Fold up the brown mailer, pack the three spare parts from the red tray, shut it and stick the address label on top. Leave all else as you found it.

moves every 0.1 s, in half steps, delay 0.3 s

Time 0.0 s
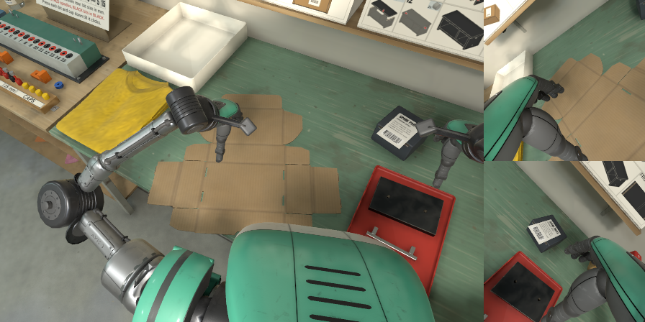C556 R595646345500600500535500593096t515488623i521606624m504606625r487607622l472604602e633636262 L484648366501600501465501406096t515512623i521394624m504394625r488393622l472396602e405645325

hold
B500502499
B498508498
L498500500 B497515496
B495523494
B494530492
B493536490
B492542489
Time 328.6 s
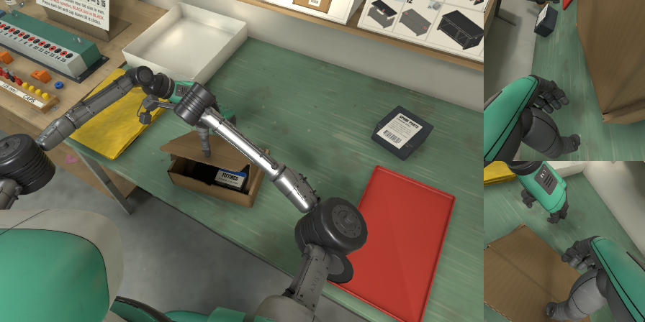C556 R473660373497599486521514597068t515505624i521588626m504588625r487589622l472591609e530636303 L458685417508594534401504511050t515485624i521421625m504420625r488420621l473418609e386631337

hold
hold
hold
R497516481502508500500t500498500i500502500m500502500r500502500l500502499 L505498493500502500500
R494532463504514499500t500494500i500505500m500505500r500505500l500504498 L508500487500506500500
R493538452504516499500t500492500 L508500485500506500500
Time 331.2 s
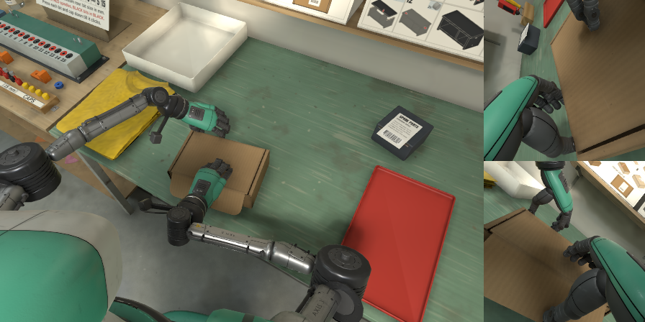C556 R470691359514590542530455584090t514494624i521599626m504599625r487600622l473596606e536655288 L465691407512594533403504523051t513486624i521421626m504420625r488420621l473418609e384634336

R493504477513502494500t501500500 L501502496i501500499
R500498500510500498500
R507492519509500497500t500503500
R509480520517500493500
R504470513526500492500t501506502 Li500500501
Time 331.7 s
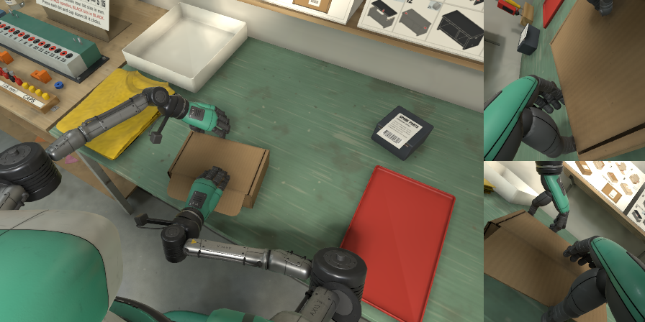C556 R468692354518585550528447580092t516492624i521599626m504599625r487600622l473596606e535657287 L465691406511594533403504524050t516486624i521421625m504420625r488420621l473418609e384633337

R506468515519502495500t501508502
R508468524504502499500t502510503e502484512 Lt503499501i500500501
R512470530492502501500t502509502e506478513
R511474532485500504500t501505501e506478511 Lt501499501
R513480536481500507500 Lt501498500
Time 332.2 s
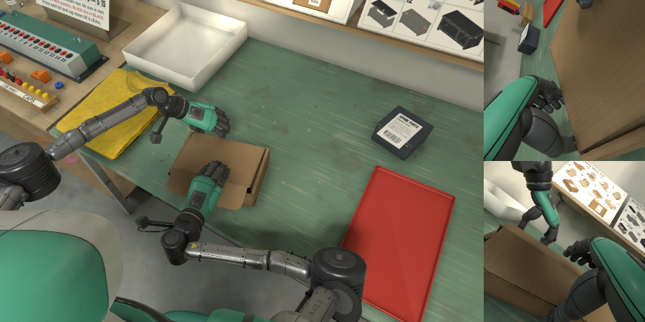C556 R469687358521576561525435572094t515490623i521599626m504599625r487600622l473596606e535656288 L465691407511594533403504523050t516486624i521420626m504420625r488420621l473418609e384633337

R516486541476500508500
R517498545470502510500t500501500 Lt502498499i501501499
R518510543468502509500i500497500l499502499
R514518530474502508500m500496501l499502499
R511520520i500494501m500494501r501496501 Lt505501500
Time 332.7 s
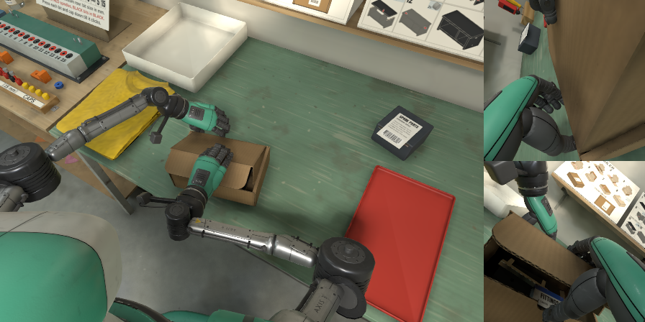C556 R472679366516585549528448581092t516495624i521602625m504602625r487601621l473598606e537649291 L465691407511593534403504522049t514485625i519420626m504420625r488420621l473418609e385633336

R510524514t500507502i500493501m501492501r501495501 Lt506502500
Rt500507502i500492502m501491501r501494501l498499501 Lt507502500i504500500
Rt500508502i500491502m501490501r501493501 Lt508502500i505500500
Rt500509503i500490503m500490502 Lt508503501i505500501
Rt500510503m500489502r500493501l499498501 Lt508503501i505500501
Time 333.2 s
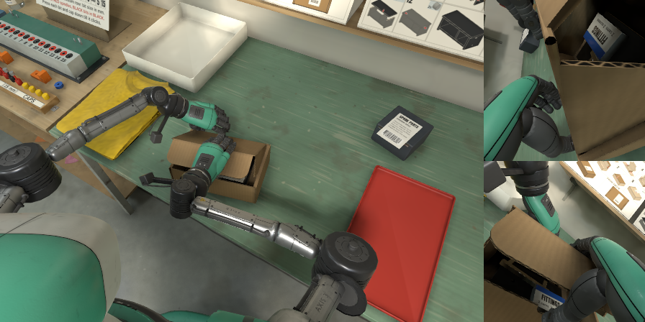C556 R473678369514590542528455585096t515492623i521603624m504604624r487603621l473601604e537648292 L465691407512593534402504522048t512484624i518421625m504420625r488420621l473418609e385633337

Rt501511503i500489503m500488502r500492502 Lt508503501i505500501
Rt501510503i500490503m500492502r500493502l499500500 Li506500500
Rt501513503i500491502m500494501r500495501l500501499 Lt508502500
Rt500511502i500492502m500496501r500497501l500502499 Li506500500
hold
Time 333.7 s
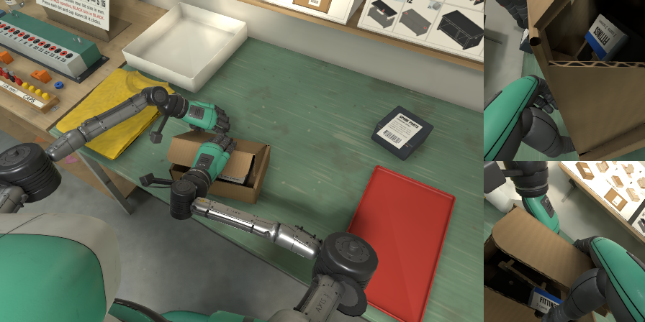C556 R473677369514589543528454584096t515491624i521603624m504604625r487603621l472601604e537648292 L465690407512593534402504522050t514485625i519421626m504420625r488420621l473418609e385633336

Li505500500
Rr500496501
R508524511489504504500t500504501i500494501m500497500r500498501l500499501 Lt505502500
R504516511502502500500t500501500i500499500m500499500r500499500l500499500
R504510511513500496500t500499500i500501500m500501500r500501500e500502498 Li504499500
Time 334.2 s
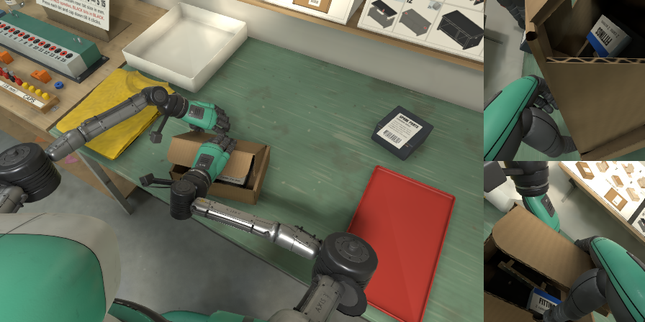C556 R473678369514589543528455584094t514495624i521604624m504605625r487604621l472606601e537648292 L465690407512593534402504522050t516486624i522421625m504420625r488420621l473418609e385633337

R506510515521500495500e500502498 Lt503502500
R505512519525502496500m500501500r500501500l500501500 Lt502501500
R505514521527502496500m500498500 Lt501501500i502498500
R507512521527502496500
R507510519527502494500t501504501 Lt500501500
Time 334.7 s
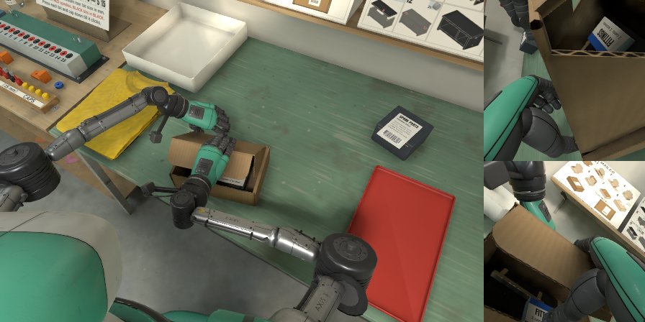C556 R473678371519579559525438575096t514491623i521605624m504606625r487605621l472606601e537650291 L465690407512594533403505522050t518487624i523422625m504420625r488420621l473418609e384633337

R507510519530502492500l500498501 Li501498500
R507510519530502492500t501504502l500498502e487508504 Lt499500500
R507510519530500492500t502504502l500497502e485506508 Li501498501
R507508521531500493500i499498501
R505508521527502496500i499497501 Lt500500501i501498501
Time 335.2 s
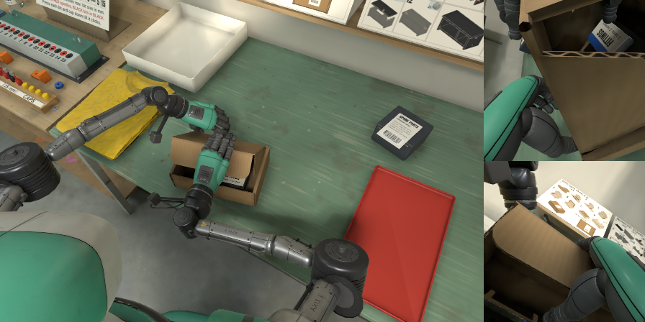C556 R475677376524557578519418554096t514493624i521607624m504603625r487605621l472607600e535653291 L465690407512594533403505522050t517486624i522421625m504420625r488420621l473418609e384633337

R503508517514502500500t501509502i499495502
Rt501507502i500489504m500497501r500495501l500495504 Lt499500500
Rm500496501r500492501l500495503
Li502499499
Rl499500500
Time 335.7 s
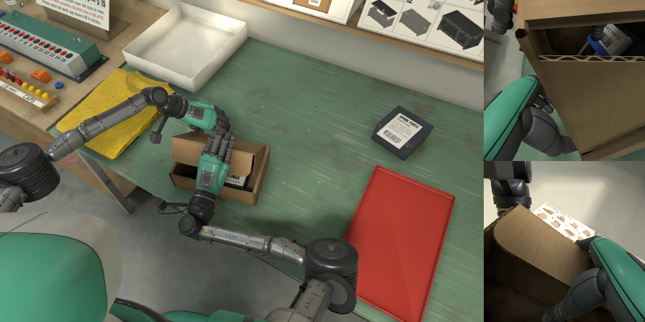C556 R475676378527539588514408537096t515492624i521608623m504603625r487604621l472608600e532654292 L465690407512594533403505522051t515487625i521420626m504420625r488420621l473418609e384633337

hold
R503512507493502503500 Lt501499500
R502510500481502505500
R501510494468504509500
R499508492464504511500t502508502l500499501e510490498
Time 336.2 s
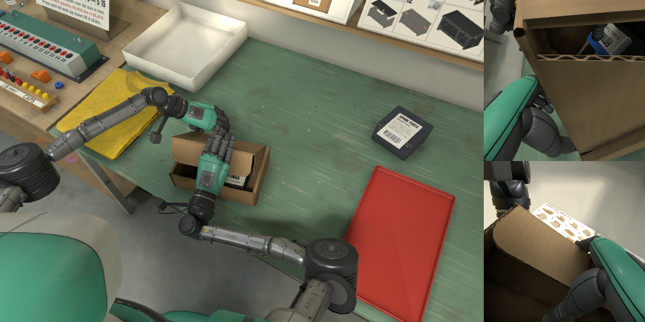C556 R475676378526540588515408537096t514489623i521609623m504600626r487597622l472607601e532654292 L465690407512594533403505522050t515486625i521421625m504420625r488420621l473418609e384633336

R498506488462502510500e510488500
R498504488462502510500e510490500
R496502485462502510500t501503501i499495502e508492501 Li502498501
R497500483464502509500t499500500i500501500l500499500
R497498483464502509500t499498500i500502499m500501500r500501500l500501500
